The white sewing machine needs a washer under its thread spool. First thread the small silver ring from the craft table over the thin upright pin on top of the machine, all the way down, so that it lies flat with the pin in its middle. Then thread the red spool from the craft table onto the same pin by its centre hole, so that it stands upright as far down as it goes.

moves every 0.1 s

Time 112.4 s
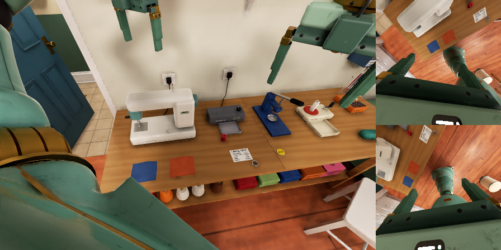C548 R554544310500600500582499442110e591496248 L470542364501600500581499441110e412513329

hold
R500501499 L500501499
R500504500e500504500 L500504499e500504500
R500509500e500508500 L500509500e500508500
R500514500e500512500 L500513500e500513500
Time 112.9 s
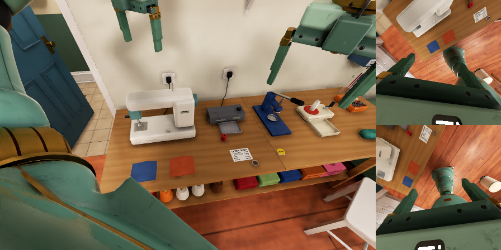C548 R554544310500600499582499442110e591496248 L470542364501600500581499441110e412513328

R500517500e501516501 L500517500e500517500
R500521500e502520501 L500521500e500520501
R500525499e504523502 L500525500e499522501
R500527499e505524502 L500527500e498522501
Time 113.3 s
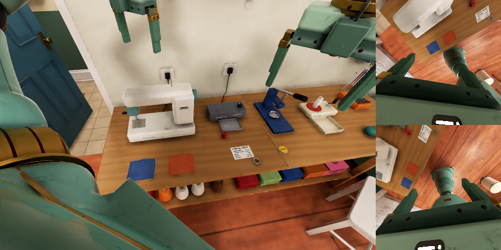C548 R553545309500600500582499442110e591495247 L469543363501600500581499441110e410513327

R500524500e504522502 L500524500e499520500
R500522500e503521502 L500522500e500519500
R500522500e503521502 L500522499e500519500
R500522500e504522503 L500522499e500519501
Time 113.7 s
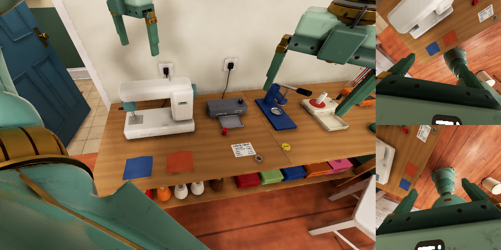C548 R552546307500600500582499442110e592496247 L467544361501600500581499441110e408512325

R501520500e504520503 L500520500e500518501
R501519499e503519502 L500519500e500516500
R500520499e503520502 L500520500e500517500
R500521499e504521503 L500520499e501518500
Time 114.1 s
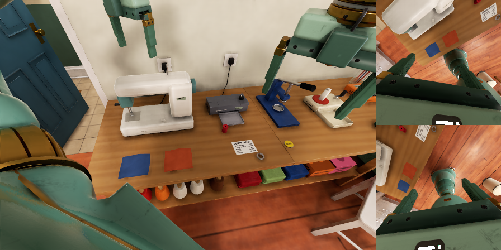C548 R551546305500600500582499442110e592495246 L466544359501600500581499441110e407511323

R500522500e504522504 L500521500e500518500
R500521500e504521504 L500521500e500517500
R500519500e504520504 L500520500e501516500
R500518499e504519503 L501519500499500501500e502516501
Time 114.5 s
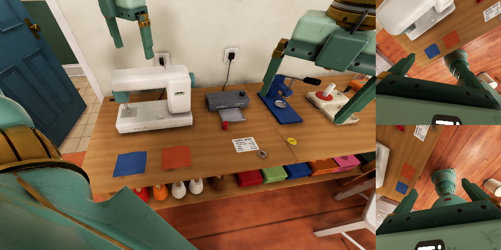C548 R549546303500600500582499442110e592495245 L464544357501600500581499441110e405509321

R500521499499500501500e504521504 L501523501e503519503
R500522500e504522504 L503526503498500501500e504522505
R500524500500500500500e505523505 L504530505498500501500e505524507
R499522499e505522505 L504530505498500501500e506524508
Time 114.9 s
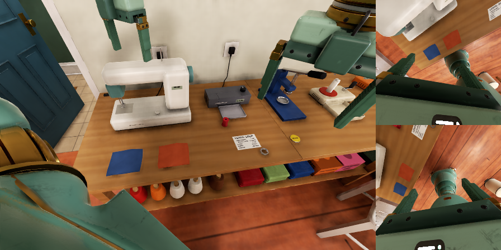C548 R547546300500600499582500442110e592495243 L463546355499600498581499441110e404509320

R500520499e505521504 L503528504498500501500e506524508
R500521499e505522505 L504529505498500502500e506524509
R500521499e505521505 L504527505498500502500e507523509
R500520500e505521505 L504527505498500501500e506523508
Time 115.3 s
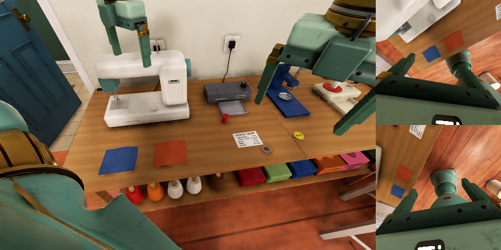C548 R544545297500600499582500442110e592494242 L463549354497600495581500441110e404509320

R499521499e505522506 L504529505498500501500e506524508
R499521499e505522506 L504530506498500502500e507524509
R500517499e505520505 L504526505498500502500e507523508
R499513499e504516504 L503519503e505520506
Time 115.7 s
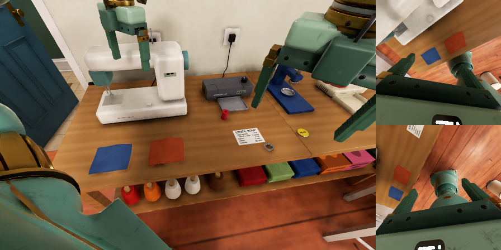C548 R542544293500600499582500442110e591494240 L462551353495599491581499441110e404509320

R499508498e502511503 L501512502e503513504
R499503498 L500506501499500500500e502505502
Le501501501
L500501499
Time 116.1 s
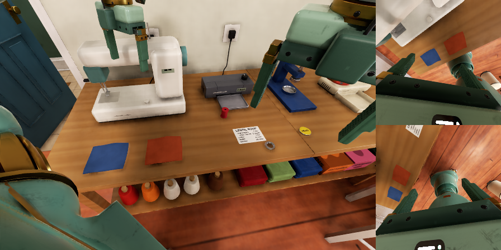C548 R540542291500600499582500442110e591493239 L461550352494599490581499441110e404509319

hold
hold
L502501499501500500496
L513505497501501499500e505504506
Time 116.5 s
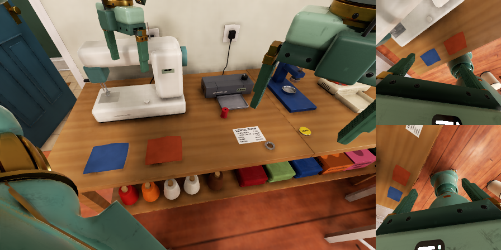C548 R540542291500600499582500442110e591493239 L461551352494599491581499441110e404509319

R499500499 L526510495502503498491e511508512
L540515494503505497500e518510517
L549518493504506496494e525510520
L553520491504506495500e528507519
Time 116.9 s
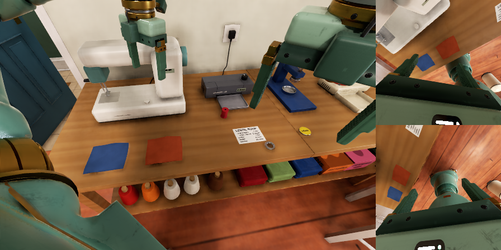C548 R540542291500600499582500442110e591493239 L476556350497600495577499436095e412512326

L553521490504506495494
L554520490504507495500
L554520491504507494494
L554520491504507494500
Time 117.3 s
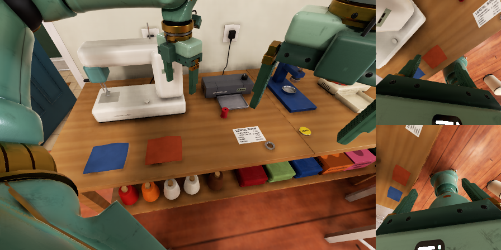C548 R540542291500600499582500442110e591493239 L499565346503600500571498429083e426513333

L554520491504507494494
L554519491504506494500
L554519491504506495494
L554520491505507495500
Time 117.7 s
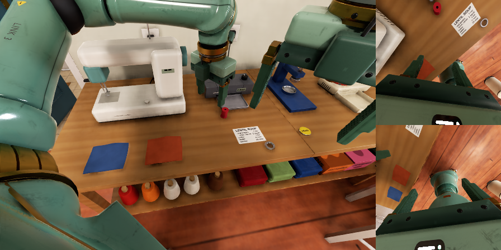C548 R540542291500600499582500442110e591493239 L521573342510599504564497423071e444515337

L554520491505507494494
L554520491504506494500
L553520491504506494494
L552523491505507494500e542515496
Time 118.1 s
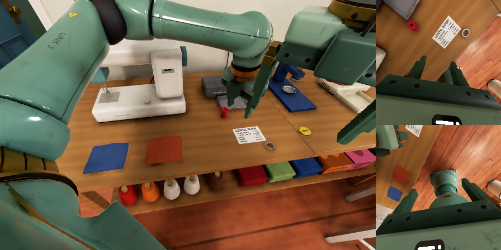C548 R540542291500600499582500442110e591493239 L544582339517598508557497418059e462520338

L551526491505507494500e542516493
L548530491505507495500e539522492
L545532492505507495500e537525490
L540533493504506495500
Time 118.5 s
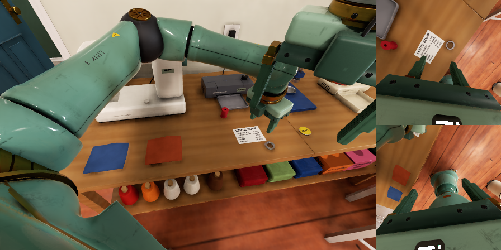C548 R540542291500600499582500442110e591493239 L564595335524596512548499412059e480529334

L534530494504506495500
L525525495503505496500
L518518497503503497500
L511512498502502497500
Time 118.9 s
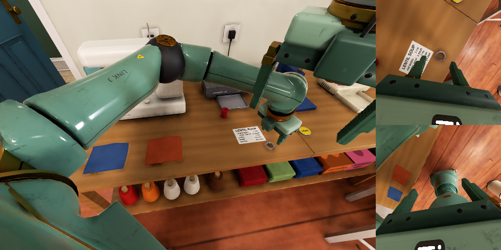C548 R540542291500600499582500442110e591493239 L575606333529595514542500409059e489538330

L507507499
hold
L501500500
L500500500
hold
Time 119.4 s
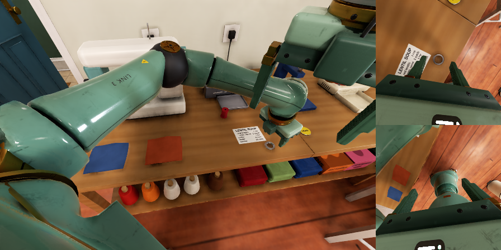C548 R540542291500600499582500442110e591493239 L577608333531594514542500409059e490540330

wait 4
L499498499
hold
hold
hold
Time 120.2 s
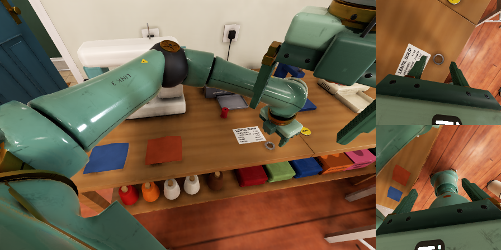C548 R540542291500600499582500442110e591493239 L577608333531594514542500409059e490539330

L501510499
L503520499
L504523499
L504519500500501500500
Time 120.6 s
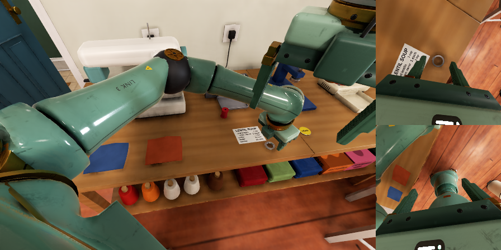C548 R540543291500600499582500442110e591493239 L578614333531594514542500409059e491544328

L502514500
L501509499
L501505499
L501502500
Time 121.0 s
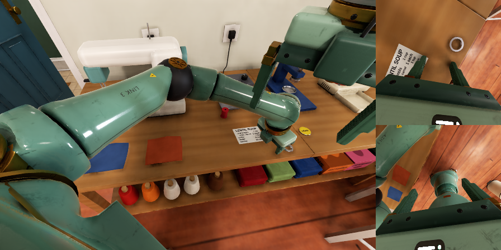C548 R540542291500600499582500442110e591493239 L579619333531594514541500409059e493547327

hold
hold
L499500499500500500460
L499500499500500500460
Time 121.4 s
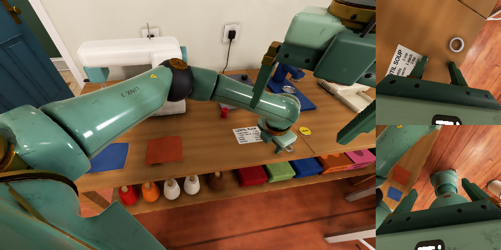C548 R540542291500600499582500442110e591493239 L579619333531594514541500409039e493547327

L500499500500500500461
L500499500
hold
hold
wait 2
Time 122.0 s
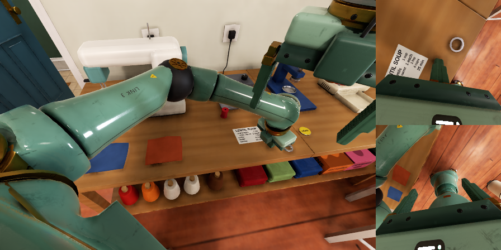C548 R540543291500600499582500442110e591493239 L579619333531594514541500409000e493547327

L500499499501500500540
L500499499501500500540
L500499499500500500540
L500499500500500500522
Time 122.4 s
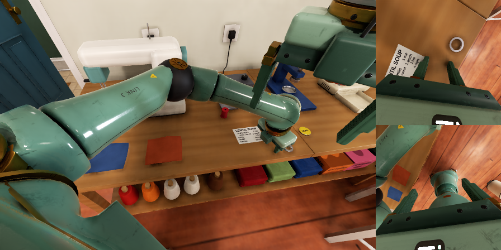C548 R540542291500600499582500442110e591493239 L579619333531594514541501409045e493547327

hold
hold
L498494499
L497485498
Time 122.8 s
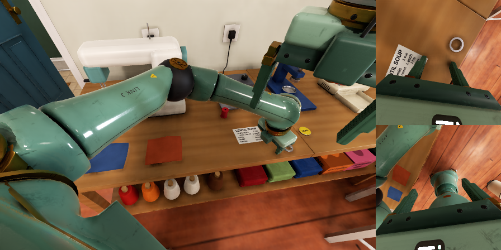C548 R540543291500600499582500442110e591493239 L579619333531594515541501409058e492547327

L496478498
L496477498
L496480498
L497486498499500500500
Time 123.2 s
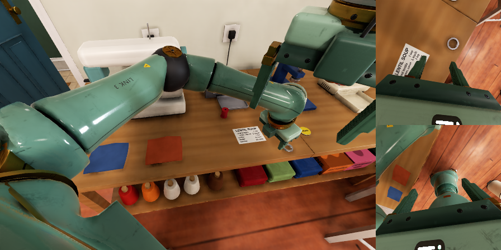C548 R540543291500600499582500442110e591493239 L577610332531594515541501409058e490541329

L498490499
L499494499e499493501
L499496500
hold
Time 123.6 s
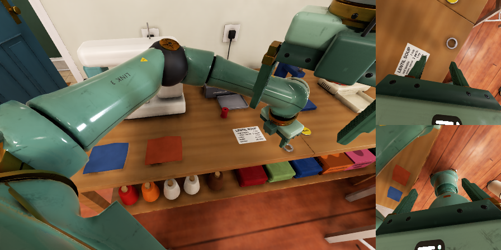C548 R540542291500600499582500442110e591493239 L577607332531594514541500409058e489538330

hold
hold
L513495497
L526493496
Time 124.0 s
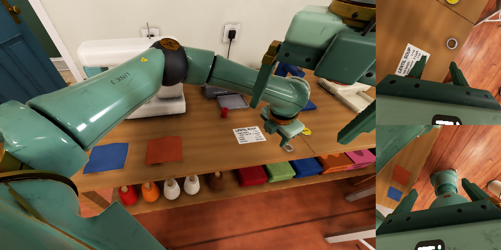C548 R540542291500600499582500442110e591493239 L579606332531594514541500409058e491538329

L532499495
L531507495
L524511496
L516511498
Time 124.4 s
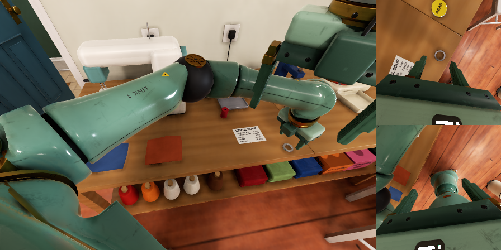C548 R540542291500600499582500442110e591493239 L591608330531594513541500409058e503543319

L509507499
L505504499
hold
L501500500
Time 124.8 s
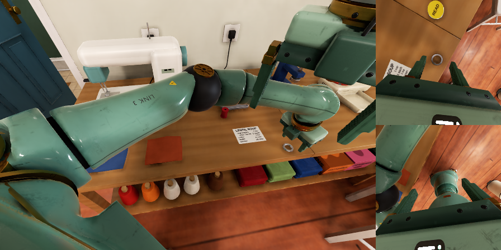C548 R540542291500600499582500442110e591493239 L594611330531594514541500409058e506545316

hold
hold
L500500499
hold
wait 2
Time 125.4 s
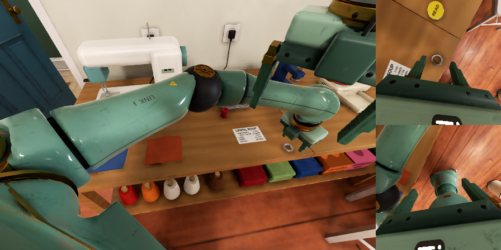C548 R540542291500600499582500442110e591493239 L594611330531594514541500409058e506545316

L501507500
L502515501
L502518501
L501515502501499500500
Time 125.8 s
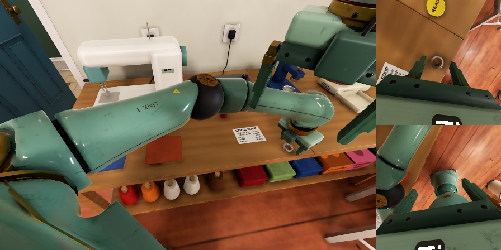C548 R540542291500600499582500442110e591493239 L595617330531594514541500409058e507549314

L501511501
L501507501
L501504500
L500501500
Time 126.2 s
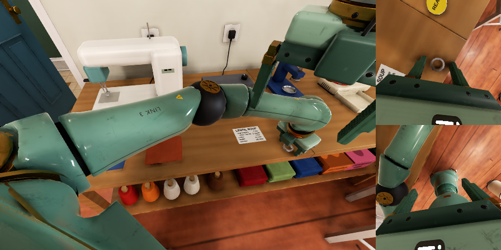C548 R540542291500600499582500442110e591493239 L595620331531594515542500409058e509551312

hold
hold
hold
L500501500500500500460
L500501500500500500460
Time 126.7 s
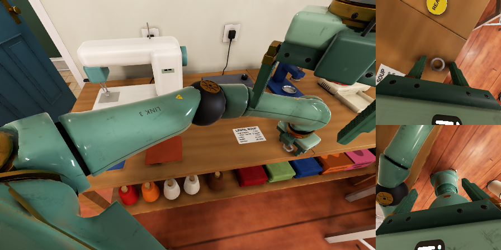C548 R540542291500600499582500442110e591493239 L595620331531594514542500409054e508551312

L500501500501500500460
L499501500501500500490
R500500500 L499501500500500500490
L499501500500500500490
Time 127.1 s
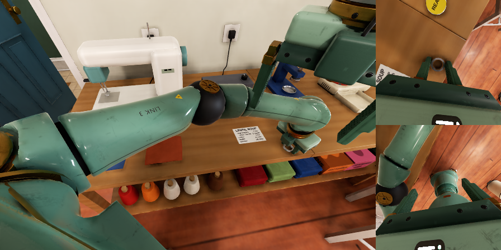C548 R540542291500600499582500442110e591493239 L595620331531594514542500409037e508551312

hold
hold
hold
hold
L499487501500498501500
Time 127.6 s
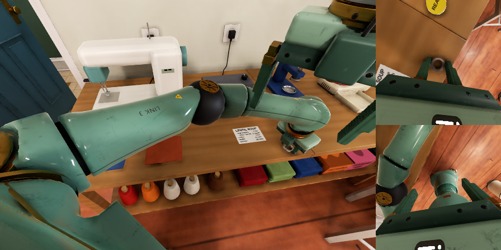C548 R540542291500600499582500442110e591493239 L595619331531594514542500409037e508551313

L497472502500495501500
L490457505500492500500e489468516
L480452509500490500500
L470454515500490500500
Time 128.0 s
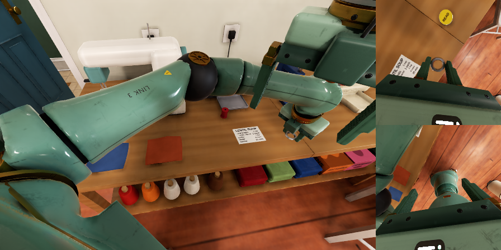C548 R540543291500600499582500442110e591493239 L590602334530594519552500415037e504540319

L464459518499490500500
L460462520499490501500
L459462520499490501500
L458463520500490501500
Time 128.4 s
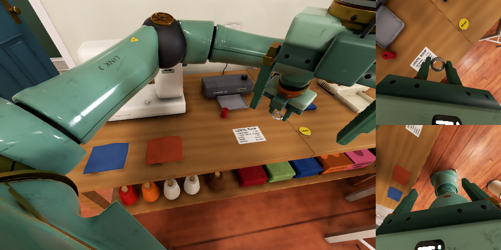C548 R540543291500600499582500442110e591493239 L573586342527594522564500423037e489528330

L458463521500490501500e464472513
L459463521499490501500e466472509
L459462521499490501500
L458462520500490500500
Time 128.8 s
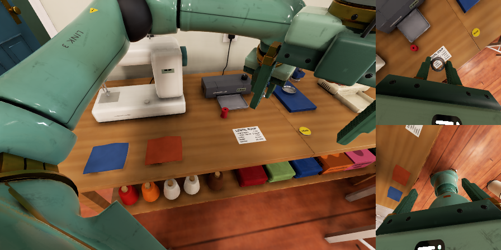C548 R540543291500600499582500442110e591493239 L556570351523594526574500433037e473517334

L458463520500489500500
L458463520499489501500
L459462521499490501500
L459462520500490501500
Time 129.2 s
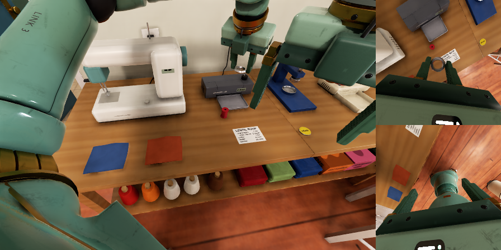C548 R540543291500600499582500442110e591493239 L539555360519594529583500445037e459509335

L458462520500490501500
L458463520500490500500
L458464521500491500500
L456466522500491501500
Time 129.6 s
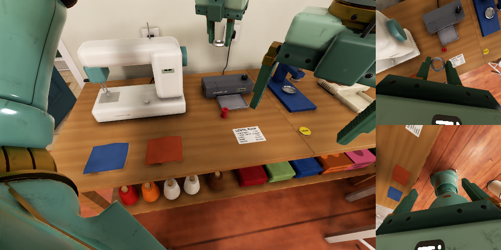C548 R540543291500600499582500442110e591493239 L522540369515594531590500456036e446503332

L454468522499490501500
L453471522499490500500
L452475523500490500500
L450481525500489501500
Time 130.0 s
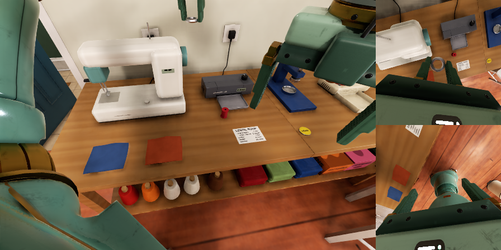C548 R540543291500600499582500442110e591493239 L502529378511594532595500470036e436501330

L448486525500488501500
L447491525500488501500
L447496525500489501500
L450500524500490500500
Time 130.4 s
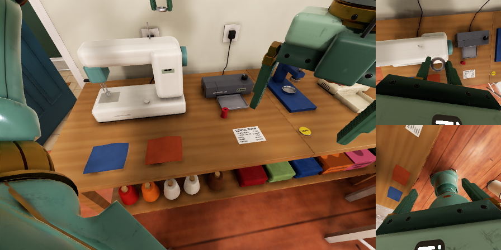C548 R540543291500600499582500442110e591493239 L480526389505594533599500485036e428502329

L456503523501491500500
L468507519501494501500
L481510514500497501500
L492509509e499503501
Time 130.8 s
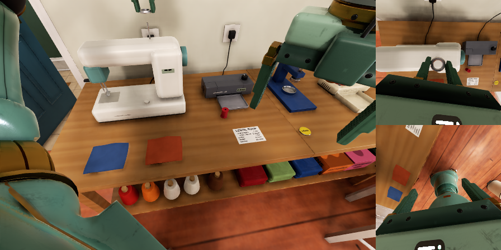C548 R540543291500600499582500442110e591493239 L469529397502594533600500493036e423506329

L497507506e500500500
L499504502e499501500
hold
hold
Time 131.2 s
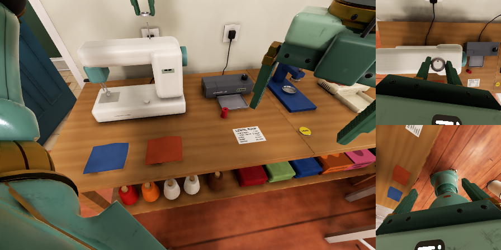C548 R540542291500600499582500442110e591493239 L468531398502594533600501493036e423506329

L500499500
hold
hold
L500510502
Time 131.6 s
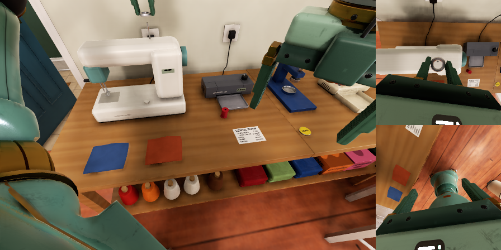C548 R540543291500600499582500442110e591493239 L468531398502594533600501493036e423506329

L500522504
L500528504
L500528501
L500524499
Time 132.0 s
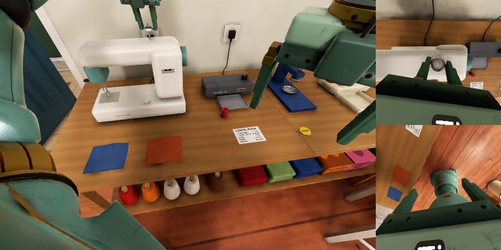C548 R540543291500600499582500442110e591493239 L468543399502594533600501493036e421511330

L500519499
L500513499
L499509499
L499505499
